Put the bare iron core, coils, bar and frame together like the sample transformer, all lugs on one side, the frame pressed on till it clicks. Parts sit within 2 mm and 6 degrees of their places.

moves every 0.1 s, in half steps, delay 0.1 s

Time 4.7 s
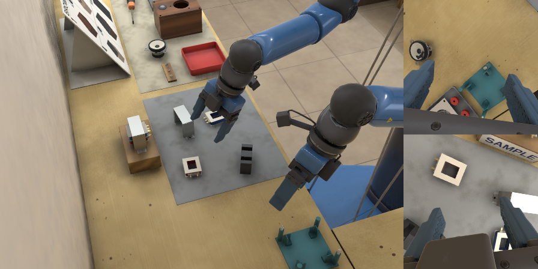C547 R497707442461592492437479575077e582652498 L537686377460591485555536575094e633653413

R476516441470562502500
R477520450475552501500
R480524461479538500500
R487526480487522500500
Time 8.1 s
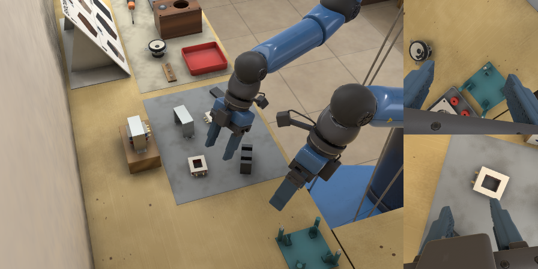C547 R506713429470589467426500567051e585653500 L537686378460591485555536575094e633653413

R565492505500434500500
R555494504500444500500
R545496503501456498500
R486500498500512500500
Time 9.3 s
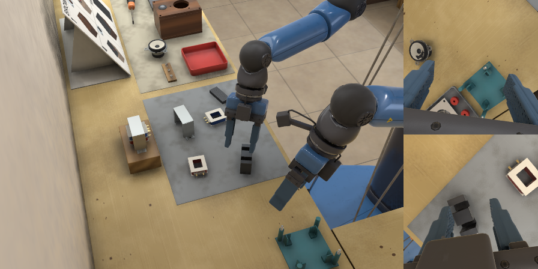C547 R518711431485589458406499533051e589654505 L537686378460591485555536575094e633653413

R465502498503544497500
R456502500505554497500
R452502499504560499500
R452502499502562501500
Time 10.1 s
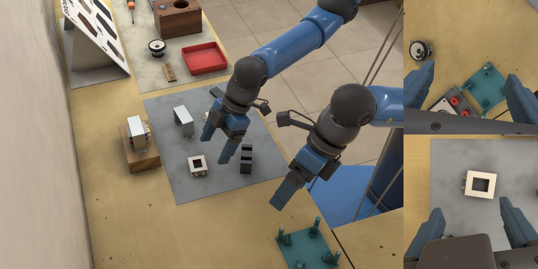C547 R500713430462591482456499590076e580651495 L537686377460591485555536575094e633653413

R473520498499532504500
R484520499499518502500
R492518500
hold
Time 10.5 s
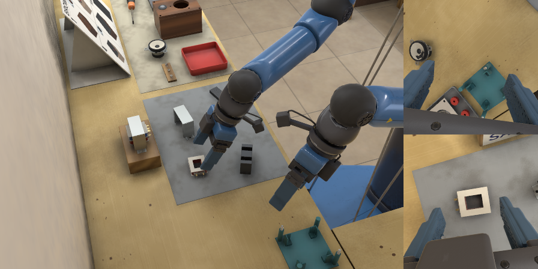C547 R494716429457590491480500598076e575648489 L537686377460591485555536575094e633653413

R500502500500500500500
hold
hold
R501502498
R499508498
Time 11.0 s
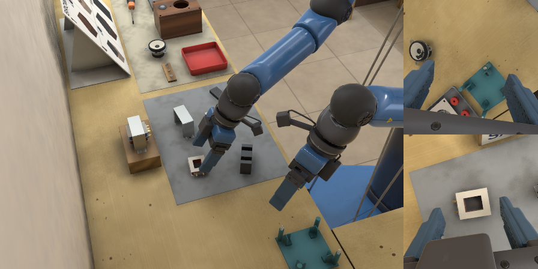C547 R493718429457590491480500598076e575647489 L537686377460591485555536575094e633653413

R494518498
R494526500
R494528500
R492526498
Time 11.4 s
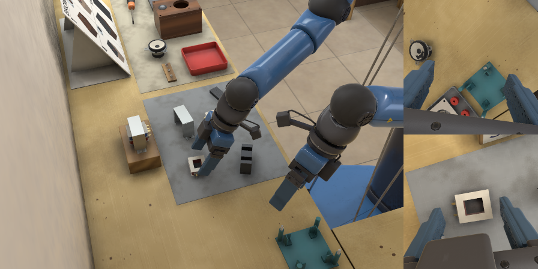C547 R492722429457590491480500598076e572646487 L537686377460591485555536575094e633653413

R494520498
R498512499500500500475
hold
hold
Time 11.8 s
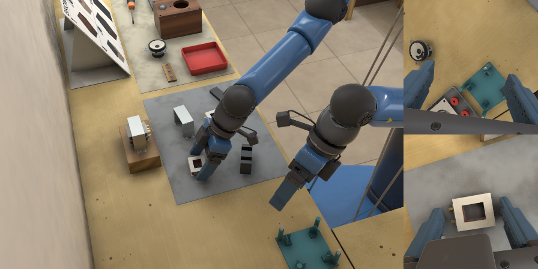C547 R491726429457590491480500598076e571645485 L537686377460591485555536575094e633653413

hold
hold
hold
R500498500
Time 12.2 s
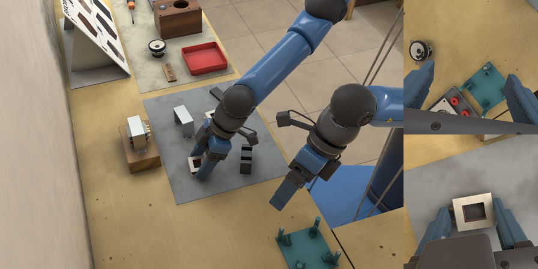C547 R491726429457590491480500598058e571644485 L537686377460591485555536575094e633653413

R500488500
R502474501500498500500
R510458501500492500500
R518446501500482500500
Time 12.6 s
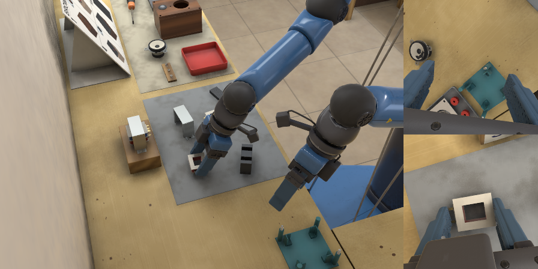C547 R491722429457590491479500598058e572645486 L537686377460591485555536575094e633653413

R532454503500464500500
R547470503500448500500
R555482504500440500500
R559488505500436500500
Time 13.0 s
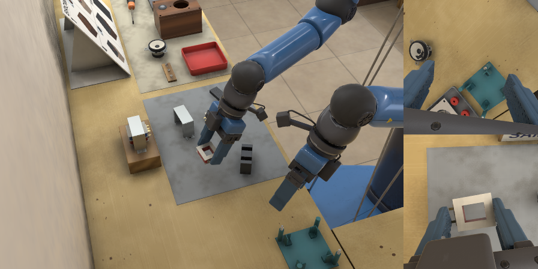C547 R500714429462590478450500587058e580650494 L537686377460591486555536575094e633653413

R562492503500434500500
R562492503500432500500
R560492503500432500500
R558492502500436500500
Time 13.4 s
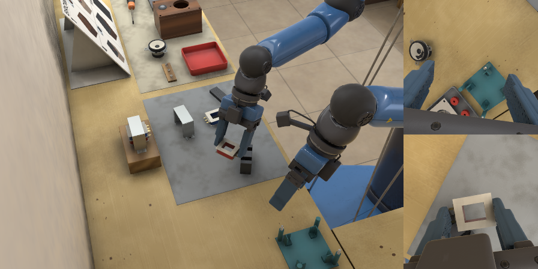C547 R513712430477590462414500551058e587654503 L537686377460591485555536575094e633653413

R551492503500444500500
R541496504500456500500
R525504501500474500500
R510512501500488500500
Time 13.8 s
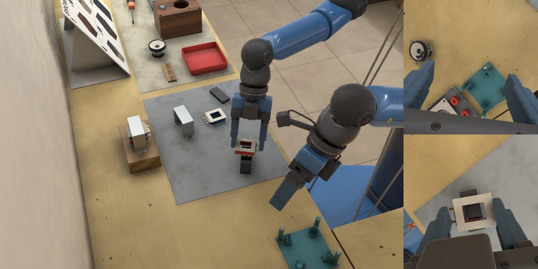C547 R523711431493590456401499515058e590655506 L537686377460591485555536575094e633653413

hold
R500502500
R500500500500500500500
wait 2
R501502502
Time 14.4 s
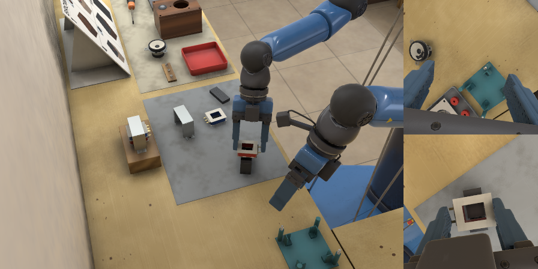C547 R524712431494590456401500512058e590655506 L537686377460591485555536575094e633653413

R501504502
R499508502
R500510500
R500508500
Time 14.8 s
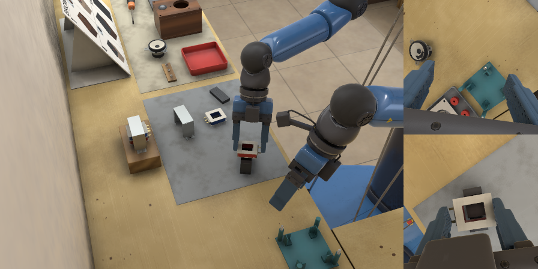C547 R524714431494590456401500512058e590655506 L537686377460591485555536575094e633653413

R500508500
R500508500
R500508500
R500508500
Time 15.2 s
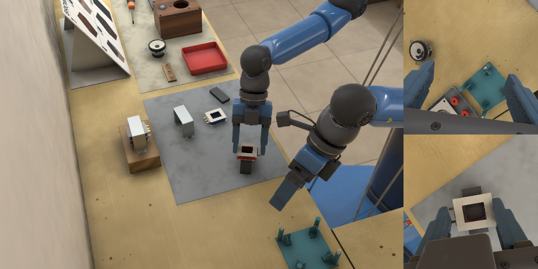C547 R524716431494590456401500512058e590654506 L537686377460591485555536575094e633653413

R502508501
R500508500
R500510500
R500508500
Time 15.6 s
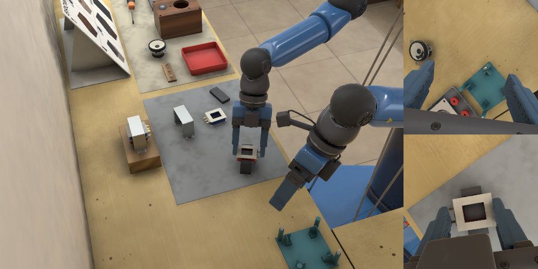C547 R524718431494590456401500512058e590654506 L537686377460591485555536575094e633653413

R500508500
R502508501
R502508501
R502510501
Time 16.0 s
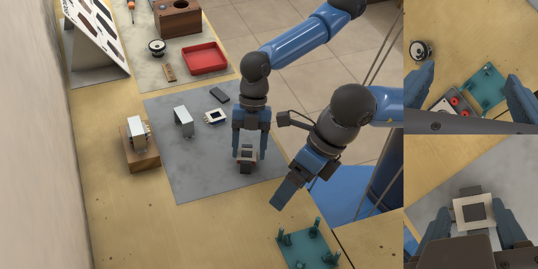C547 R524720431494590456401500512058e590654505 L537686377460591485555536575094e633653413

R500510500
R500508500
R500508500
R502508501
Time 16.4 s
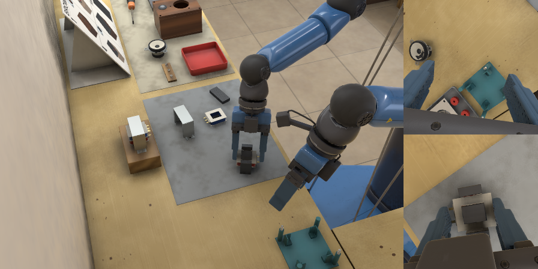C547 R524722431494590456401500512058e589654505 L537686377460591485555536575094e633653413

hold
hold
hold
R500500500501498498518
hold
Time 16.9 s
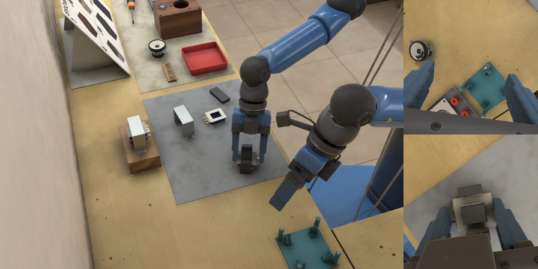C547 R524723431494590456401500512058e589654505 L537686377460591485555536575094e633653413

hold
hold
hold
hold
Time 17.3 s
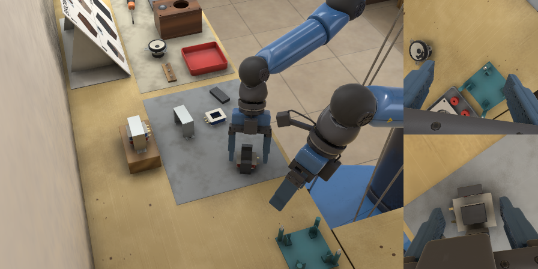C547 R524724431495590456401500511076e589654505 L537686377460591485555536575094e633653413

R501494502
R501482504
R501468511500506500500
R497452518498516499500
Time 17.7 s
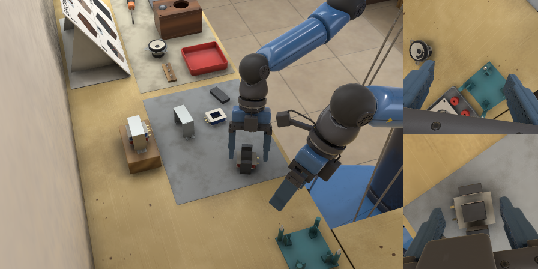C547 R524721432495590456401500512076e589654505 L537686377460591485555536575094e633653413

R492454527499530498500
R489472532499546498500
R486486533497558495500
R484494535496564493500
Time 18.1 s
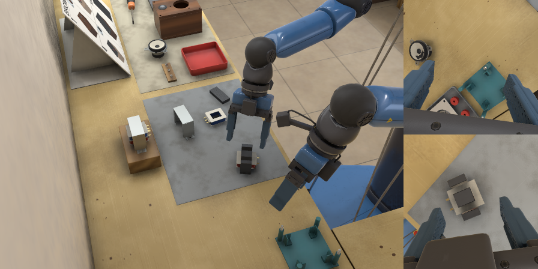C547 R522713438484589458408502539076e595655510 L537686377460591485555536575094e633653413

R482500534496566493500
R482502534496566491500
R482500534495566490500
R481500536495566490500
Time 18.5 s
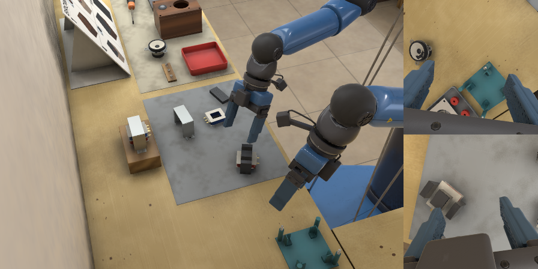C547 R518713446471590467439510578076e599656513 L537686377460591485555536575094e633653413

R483500537497568489500
R484500535497568489500
R482500534499568489500
R482500534499568489500
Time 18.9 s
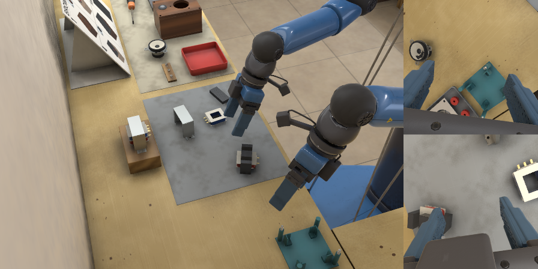C547 R514713454465592481487515598076e599656513 L537686377460591485555536575094e633653413

R482500534501568490500
R481500536505570491500
R481498536507570492500
R484500535510570493500
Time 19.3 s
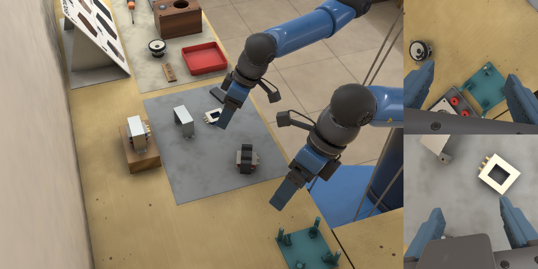C547 R510713461467594501539513591076e594655509 L537686377460591485555536575094e633653413

R482500534514570496500
R482500534515570498500
R484504533517562499500
R488512528516550501500
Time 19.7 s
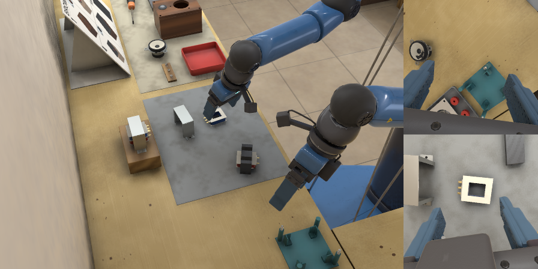C547 R506713469477594526580503559076e585653502 L537686377460591485555536575094e633653413

R490518520512534501500
R495520511506516502500
R498516506502506501500
R501508502
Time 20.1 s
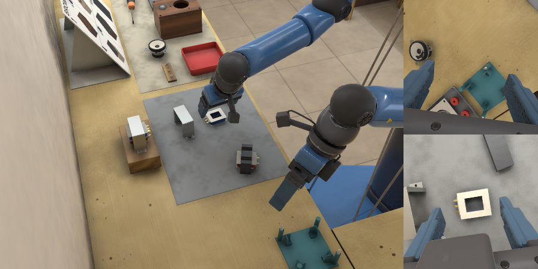C547 R504717473483591537591500541076e578651497 L537686377460591485555536575094e633653413

hold
R500500500
hold
R500502500
R498506499
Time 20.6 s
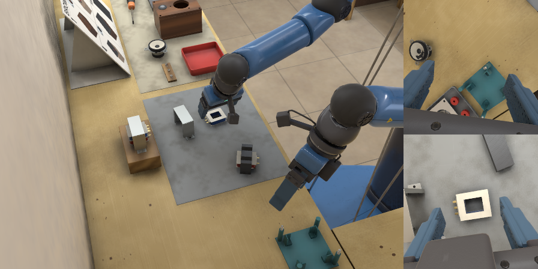C547 R504718473483591537591500541076e577650497 L537686377460591485555536575094e633653413

R498512501
R499520504
R498528506
R498528506
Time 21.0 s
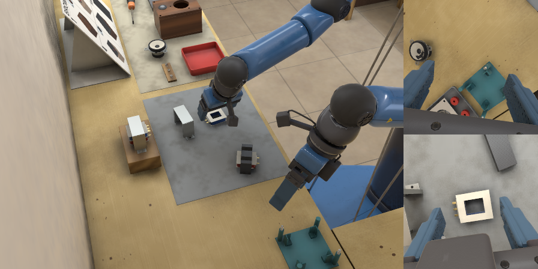C547 R504721473483591537591500541076e577650497 L537686377460591485555536575094e633653413

R499524504
R499514502
R499506502500500500475
hold
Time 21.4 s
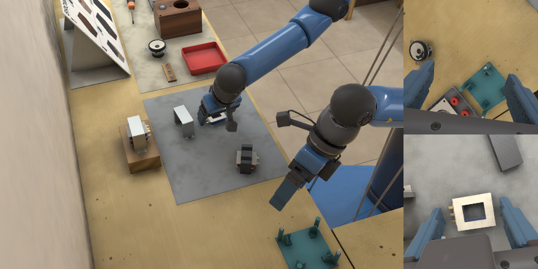C547 R503726474483591537591500541076e576650496 L537686377460591485555536575094e633653413

R500500500
hold
hold
hold
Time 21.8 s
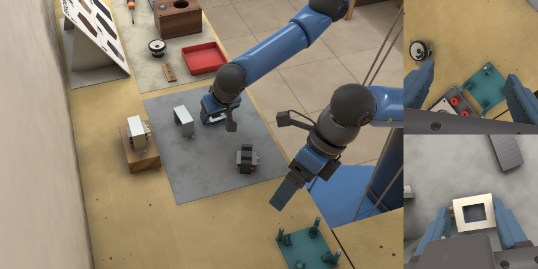C547 R503726474483591537591500541058e575650496 L537686377460591485555536575094e633653413

R500494500
R500482500
R501466496500494500500
R505450491500486500500
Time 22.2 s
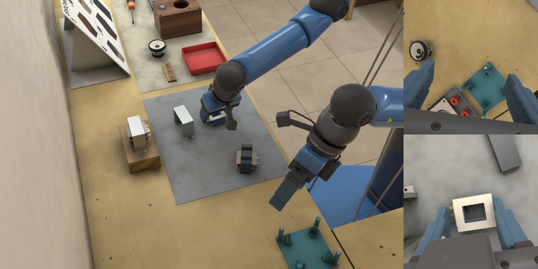C547 R503724474483591537591500541058e576650497 L537686377460591485555536575094e633653413

R509450484500472500500
R514464475500454500500
R518480468502442501500
R519490464502436501500
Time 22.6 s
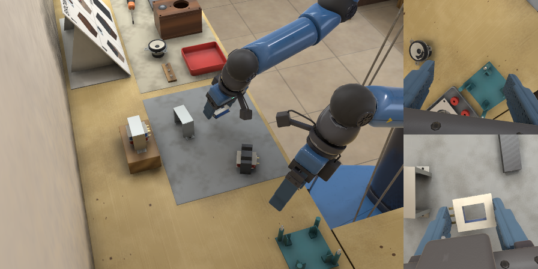C547 R506714469472591530572500569058e584653501 L537686377460591485555536575094e633653413

R518496461500432500500
R518496461498432499500
R520494460498432499500
R520494460500432500500
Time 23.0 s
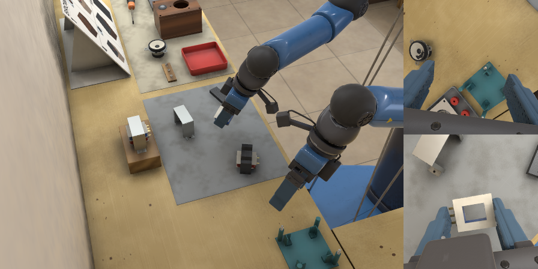C547 R509714461462591514535500594058e591654505 L537686377460591485555536575094e633653413

R520496460500432500500
R520496462500430500500
R518496461499430502500
R518496461500432500500
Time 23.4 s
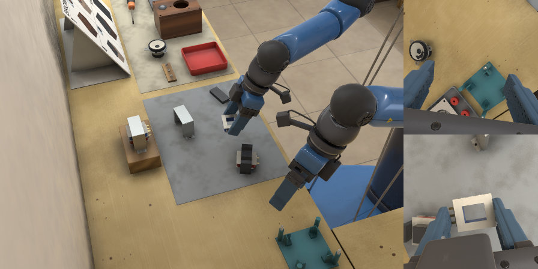C547 R514713452460591493482500598058e596655510 L537686377460591485555536575094e633653413

R520494462500432500500
R520494460500432500500
R520494460500432500500
R518494461500432500500
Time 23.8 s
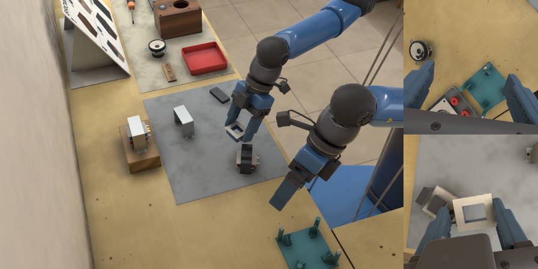C547 R518712443469591474435500576058e597656511 L537686377460591485555536575094e633653413

R520494462500430500500
R520494462500432500500
R516496465500438500500
R513496470500448500500
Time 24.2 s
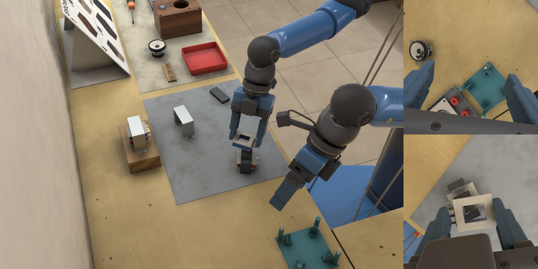C547 R522711435486591462406500534058e594655508 L537686377460591485555536575094e633653413

R510502480500464500500
R507508492500482500500
R503510497500494500500
R500504500500498500500
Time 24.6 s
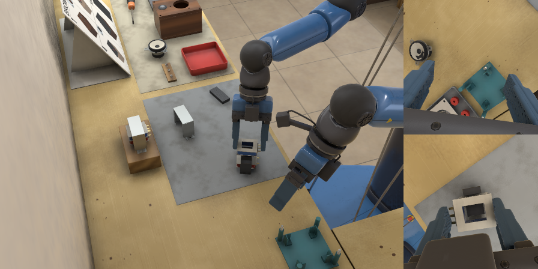C547 R524712431495591459401500512058e590654505 L537686377460591485555536575094e633653413

hold
hold
hold
R500502500
R501504498
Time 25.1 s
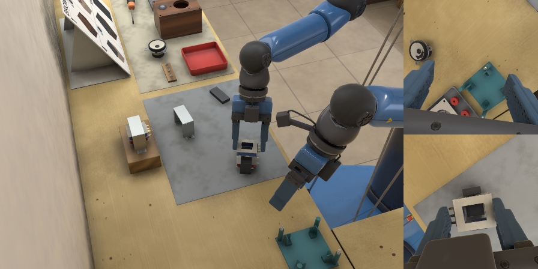C547 R524712431495591459401500511058e589654505 L537686377460591485555536575094e633653413

R501506498
R500508500
R500510500
R502510501
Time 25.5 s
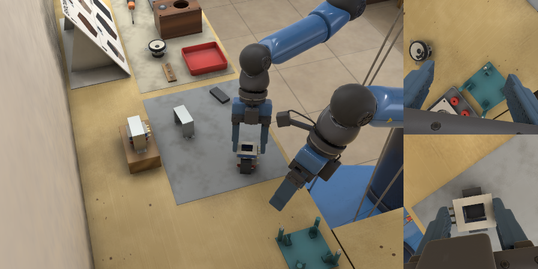C547 R524714431495591459401500511058e589654505 L537686377460591485555536575094e633653413

R502508501
R500506500
R500506500
R500508500
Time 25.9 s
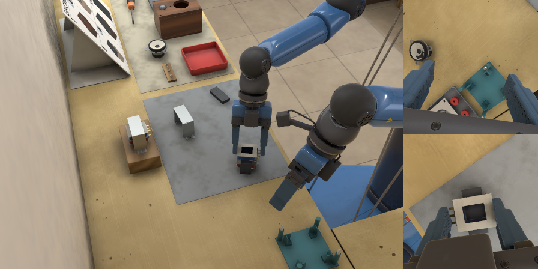C547 R524716431495591459401500511058e589654504 L537686377460591485555536575094e633653413

R502508501
R500506500
R500508500
R500508500
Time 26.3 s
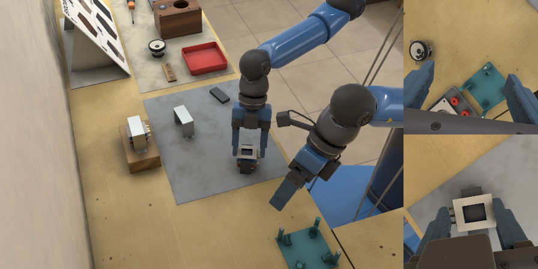C547 R524718431495591459401500511058e589654504 L537686377460591485555536575094e633653413

R500508500
R500506500
hold
hold
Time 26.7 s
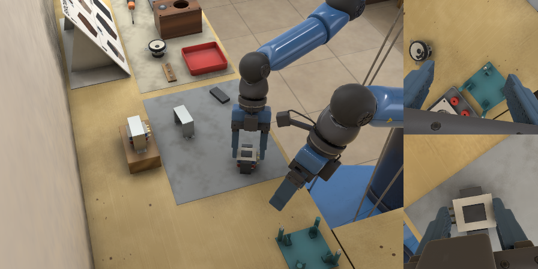C547 R524720431495591459401500511058e588654504 L537686377460591485555536575094e633653413

R502500501500500500525
hold
hold
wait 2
R500500500
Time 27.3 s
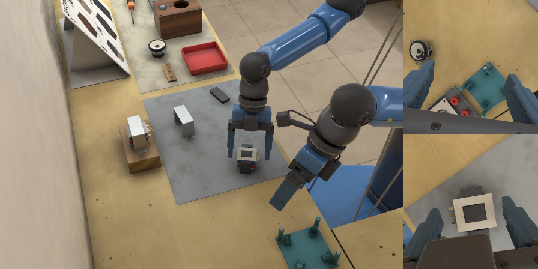C547 R524720431495591459401500511083e589654504 L537686377460591485555536575094e633653413

R499498502
R499488504
R500478508500502500500
R497470524500506500500
R493468544502512499500
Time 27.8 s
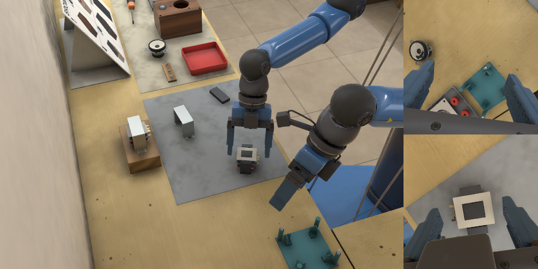C547 R524717432495591459401500513083e590655506 L537686377460591485555536575094e633653413

R487478567502522499500
R481494586502530499500
R478502598505534497500
R476502601504538499500
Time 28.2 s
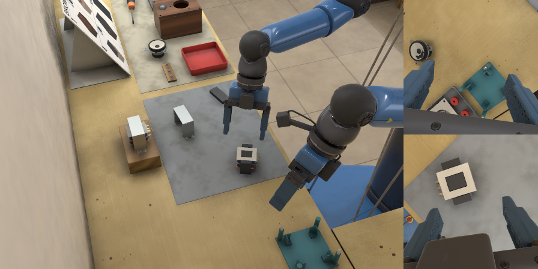C547 R521713446490592462404501527083e595655511 L537686377460591486555536575094e633653413

R476502603502538501500
R478504604502538501500
R475504605502538501500
R475504605499538502500
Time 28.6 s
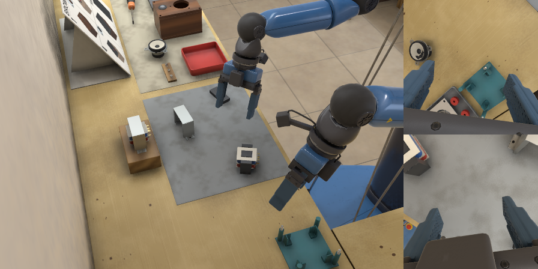C547 R516713469480593468416501554083e602656515 L537686377460591486555536575094e633653413

R476502601499538502500
R479506594499534502500
R480514575499528504500
R484520554499520502500
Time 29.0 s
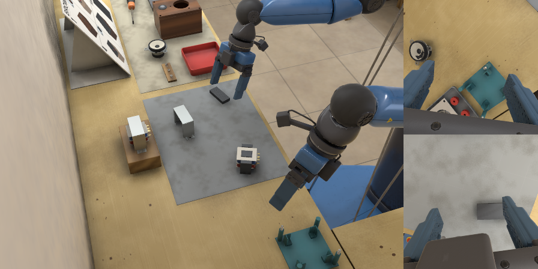C547 R511714491471592473433501575083e607656516 L537686377460591485555536575094e633653413

R487522530501512502500
R491520510
R498512501
hold
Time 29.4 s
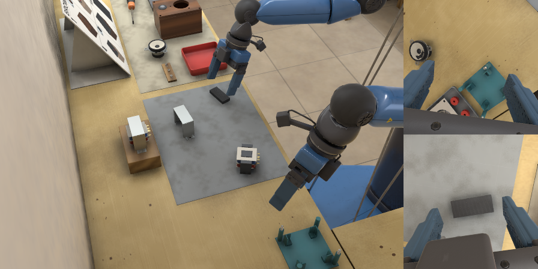C547 R508719498468592476441500581083e606656516 L537686377460591485555536575094e633653413

hold
R500500500
R499502498
R499506498
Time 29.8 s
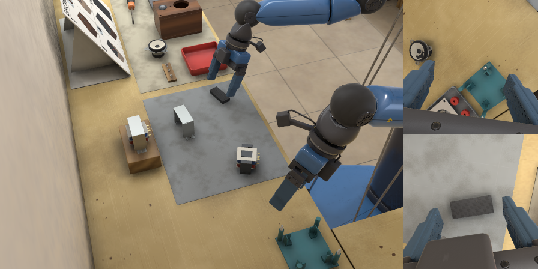C547 R508719498467592476441500581083e606656516 L537686377460591485555536575094e633653413

R497514497
R497522497
R497524497
R497524497
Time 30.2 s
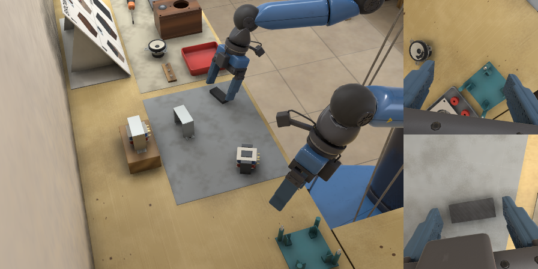C547 R507723498467592476441500581083e605656516 L537686377460591485555536575094e633653413

R496516499
R498510499
hold
hold
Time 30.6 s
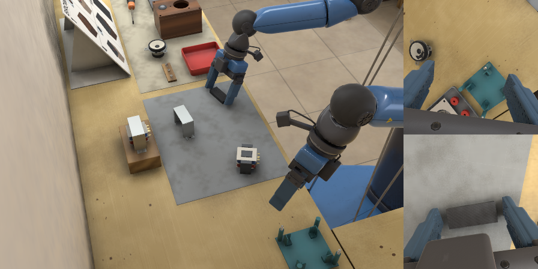C547 R507727497467592476441500581083e604656515 L537686377460591485555536575094e633653413

R500498500500500500472
hold
hold
hold
hold
